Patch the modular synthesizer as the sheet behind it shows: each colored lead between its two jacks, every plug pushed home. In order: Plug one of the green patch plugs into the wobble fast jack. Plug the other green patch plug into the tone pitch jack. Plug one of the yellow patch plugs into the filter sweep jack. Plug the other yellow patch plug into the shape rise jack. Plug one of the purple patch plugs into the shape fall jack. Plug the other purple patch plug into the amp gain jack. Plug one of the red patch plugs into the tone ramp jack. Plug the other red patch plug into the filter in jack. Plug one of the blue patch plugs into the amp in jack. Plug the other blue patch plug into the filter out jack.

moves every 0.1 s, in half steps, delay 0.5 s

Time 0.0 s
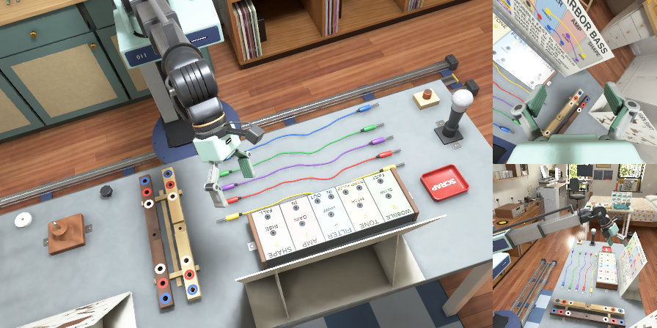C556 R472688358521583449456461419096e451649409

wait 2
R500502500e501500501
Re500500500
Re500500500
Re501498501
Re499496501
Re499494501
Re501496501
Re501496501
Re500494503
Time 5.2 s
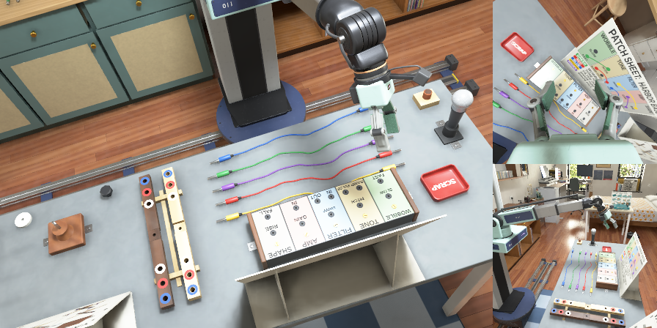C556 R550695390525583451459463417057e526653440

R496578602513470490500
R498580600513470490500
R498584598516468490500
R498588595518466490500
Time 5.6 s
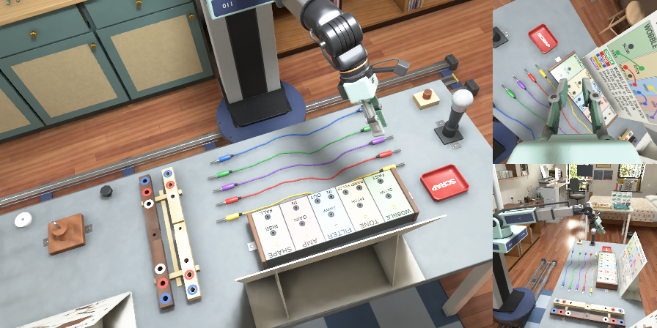C556 R549709408537583458469469410026e519665454

R496592590520464492500
R497596582520462492500
R497600571520462494500
R498604555521462496500
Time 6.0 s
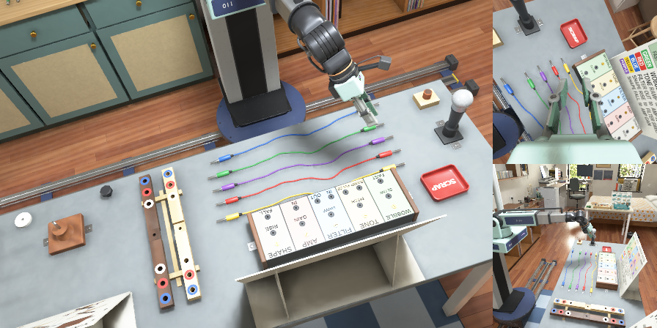C556 R549723426549583472484477404026e512677465

R498604541521466499500
R498586524516474502500
R498560513
R499532504
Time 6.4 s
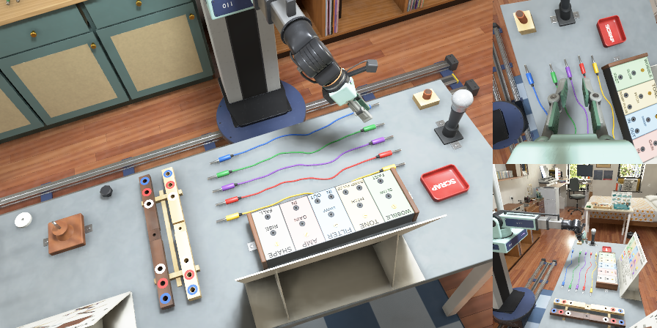C556 R548739442557582492504487401026e507691470

hold
R500504500500500500500
hold
hold
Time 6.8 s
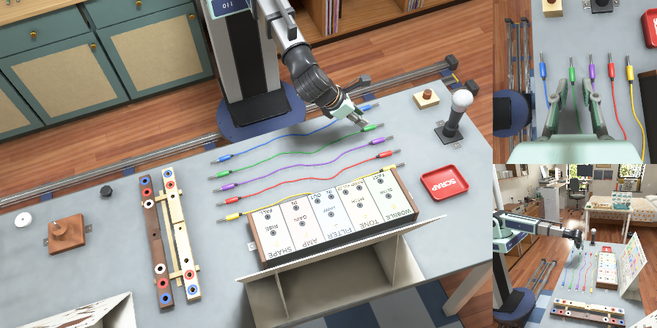C556 R548756450558580513524498403026e507707466

R524526507
R547552513500498500500
R544560513
R525546506
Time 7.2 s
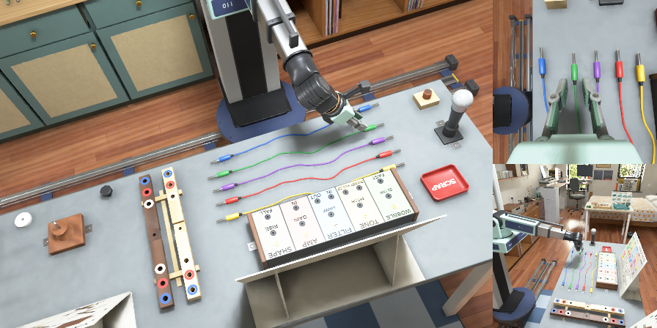C556 R548760451557580516526500404026e507710465

R504524501
R500510500
hold
hold
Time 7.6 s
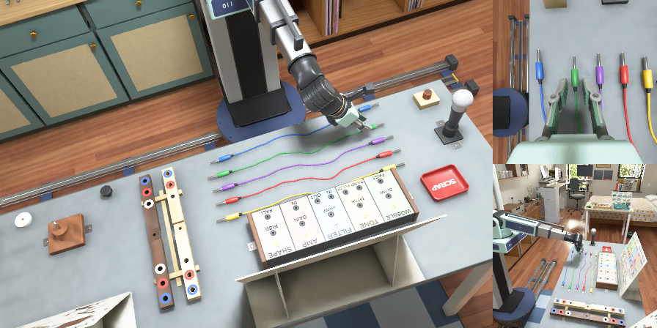C556 R553766452557580516527500404026e510713466

R500502500
R500498500500500500490
R500498500500500500490
R500498500500500500474
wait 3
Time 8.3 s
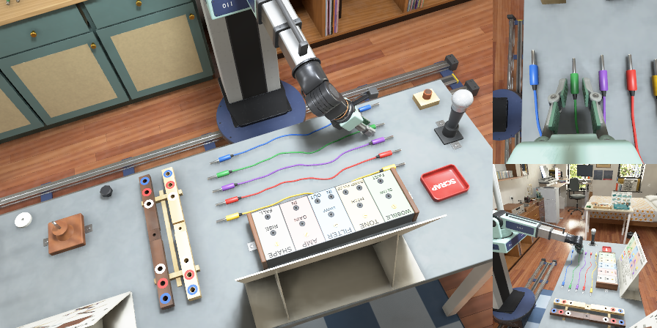C556 R554770453558580516527500404026e513718466

hold
hold
R500470497489494500500
R499440493475486500500
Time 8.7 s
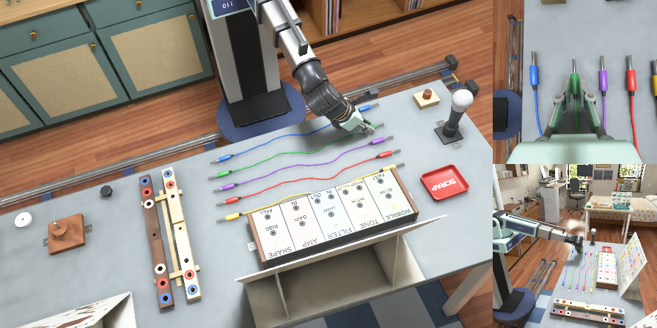C556 R554769453558580516527500404013e513718466

R500428489465480501500
R500436486460478503500
R500446480460478503500
R500450477459476504500
R500454472460476505500
R502456467459476507500
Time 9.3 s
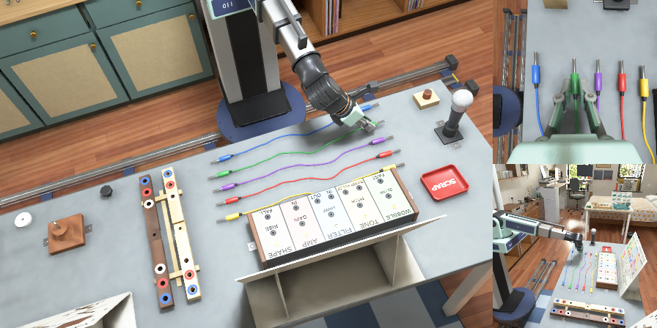C556 R554763452557581512532491406013e513714467

R499458462460474508500
R499460459462474510500
R500462455462474510500
R500466455463474511500
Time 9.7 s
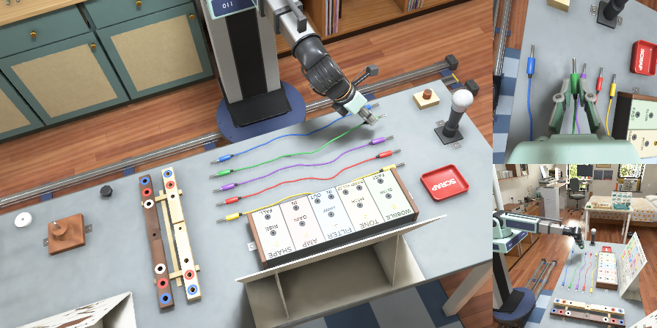C556 R554754448554584500545470416013e514703471

R500468452462474512500
R499472450462474512500
R500474449462476512500
R500476449462476512500
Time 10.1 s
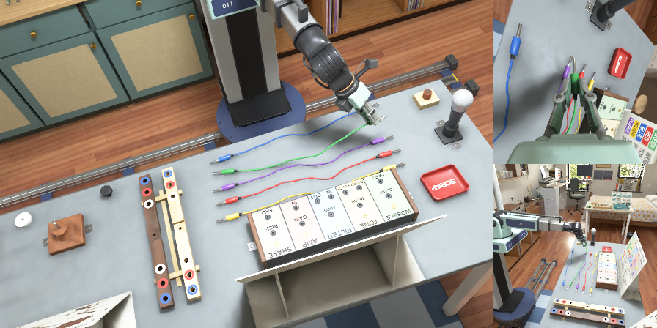C556 R554746442551585488559455433013e515696472

R499480450462476515500
R499486450462478515500
R500488452460478517500
R500492452462480518500
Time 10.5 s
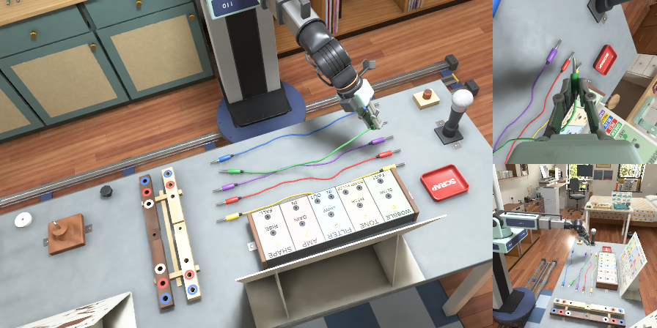C556 R554741434548585477570447452013e517692470

R500494455460480519500
R500498458462482521500
R500500460460484522500
R499502462462486524500
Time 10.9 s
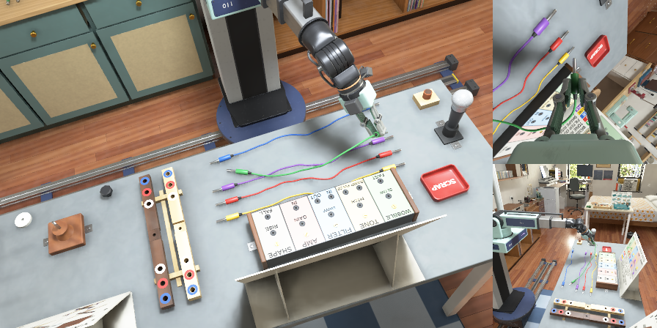C556 R554738425545582465580445476013e518690468

R499506465463486525500
R500508466464486527500
R502512470466488531500
R502514473467490532500
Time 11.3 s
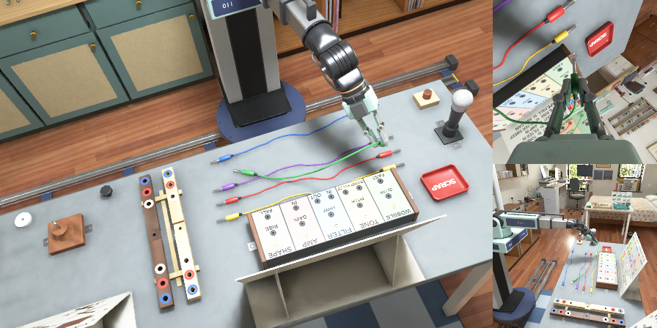C556 R554737416541576450589454501013e520691468

R500516475467492532500
R502520476470492532500
R503522480476494527500
R503522486484496518500
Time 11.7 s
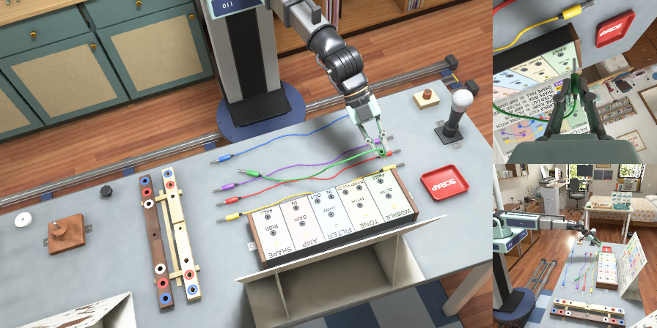C556 R554738410534570437594470518013e523695468

R500516492
hold
hold
hold
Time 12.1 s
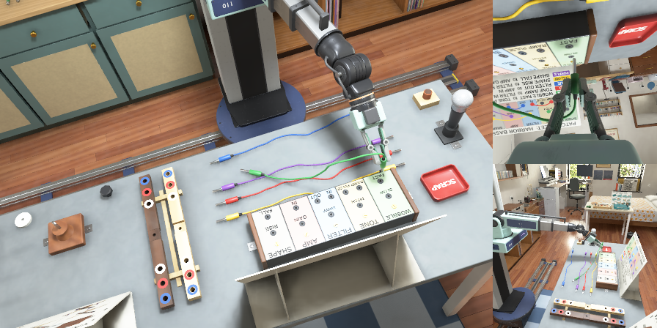C556 R554741406525562426596493526013e528701470

hold
hold
R499500499
hold
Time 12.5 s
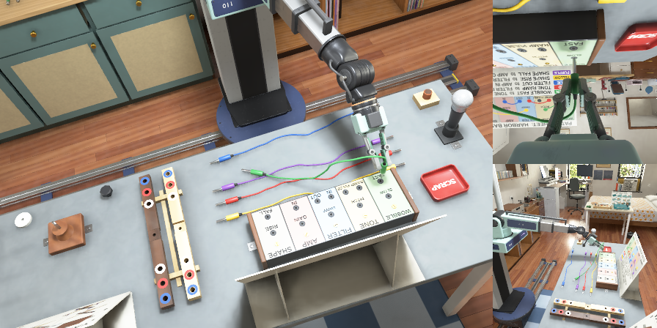C556 R555743404522560423596500528013e530706470

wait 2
R499512501
R499526501
R497534500
R497534500
R500522500
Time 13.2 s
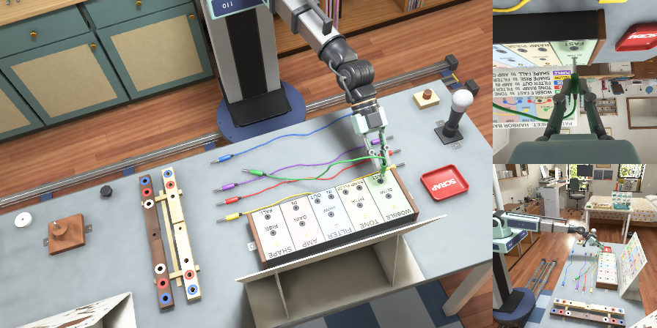C556 R554743404522560423596500528013e530706469

hold
R499508499
hold
hold
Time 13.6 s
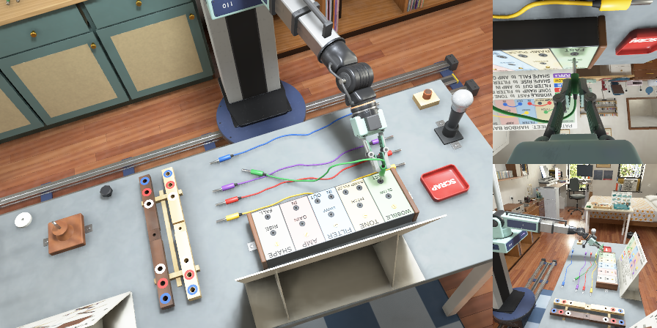C556 R554747404522560423596500528013e529708469

R497518500
R497534500500502503500
R499548499
R499554499
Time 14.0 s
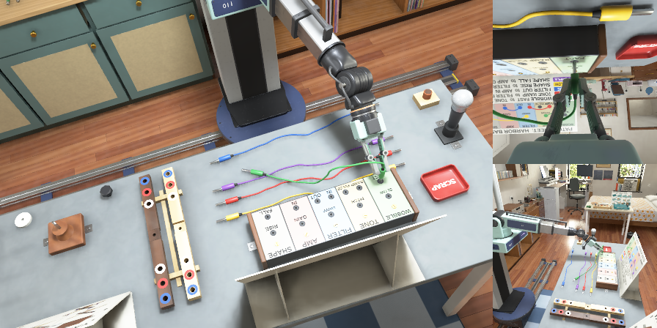C556 R554750404523560423596500528013e530711469

R499546499
hold
R497514497
R497504497
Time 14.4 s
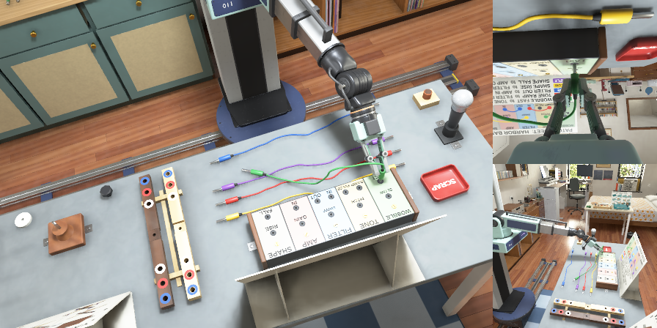C556 R554751404523559423596499528013e529713469

R497502497
hold
hold
R500500500500500500500
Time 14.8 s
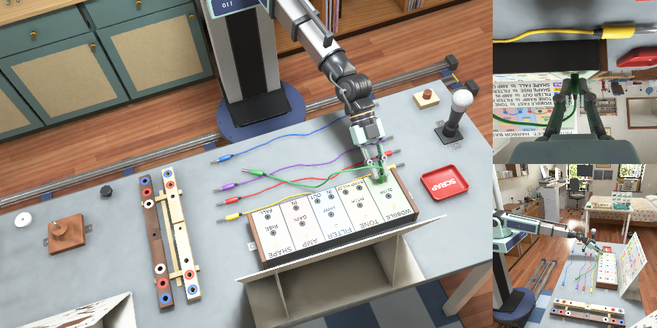C556 R554755404523558421596500528013e530717470

hold
hold
hold
R499500499500500500510
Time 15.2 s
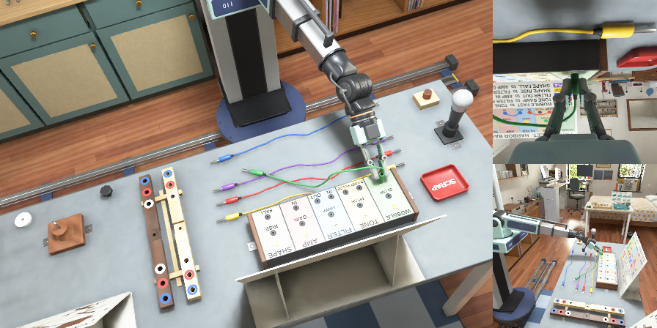C556 R554755404522559422596500527013e530716469

R499500499500500500509
hold
hold
hold
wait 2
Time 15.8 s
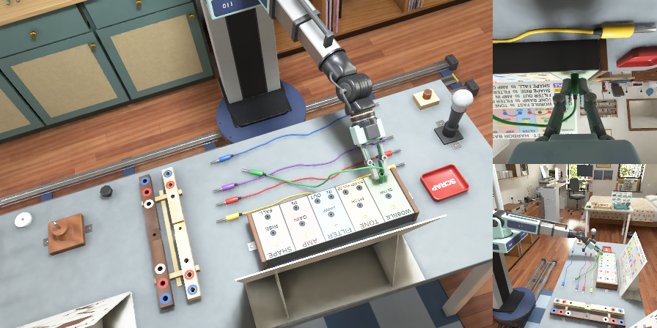C556 R554755404522559422596500528018e530716469

hold
R501500501501500501500
hold
hold
R501502501
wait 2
R486484525501502513500
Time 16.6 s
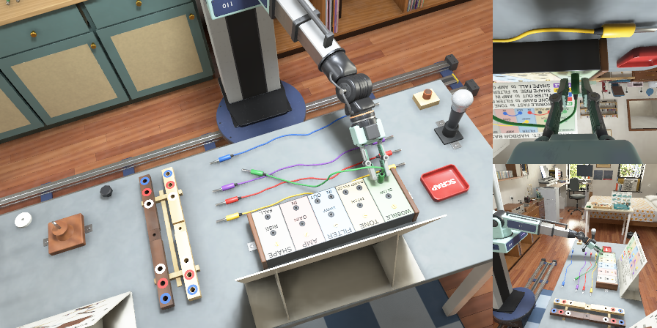C556 R554755404522559423596500528022e530716469

R470470549504504527500
R463464559507504538500
R461470549510502541500
R463478536512502544500
R459480532515502544500
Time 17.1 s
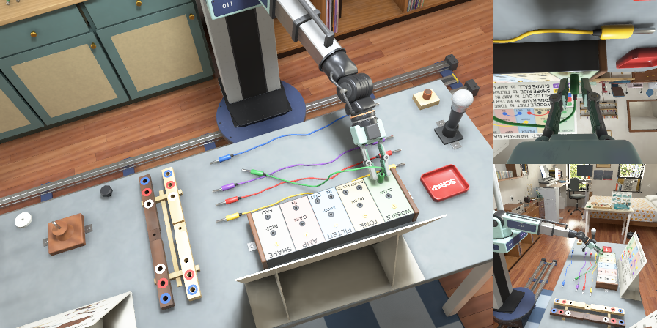C556 R555755404522560423596500528022e530716469

R456482529518500544500
R450484526522500543504
R446486525525498540500
R443488522527498538500
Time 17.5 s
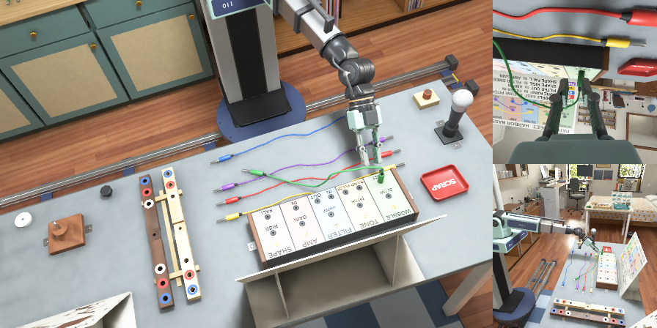C556 R549750413509565425595517526022e531709477

R438490519528496537500
R432492516529494536500
R428494515532494533500
R425498512534492531500
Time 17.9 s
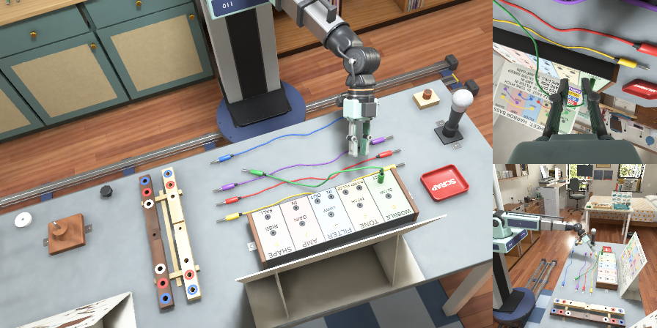C556 R541747418491573432587539529024e534703478

R421500508535492530500
R418504505537490529500
R417506501537490526500
R415510499538488524500
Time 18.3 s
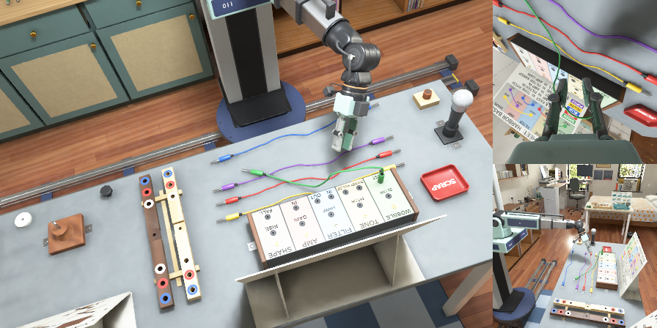C556 R531745422475579444576552539026e532698475

R415512497538488522500
R417516495539488520500
R419518492541488519500
R425522490542488517500
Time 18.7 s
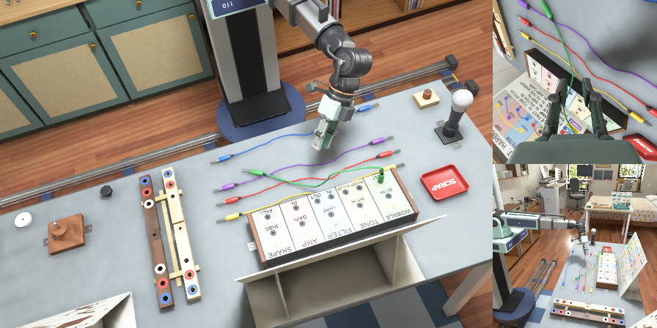C556 R517745424462583459564555554026e527696469

R431524490542488514500
R435526488544488513500
R444526488544490510500
R451528487544490507500
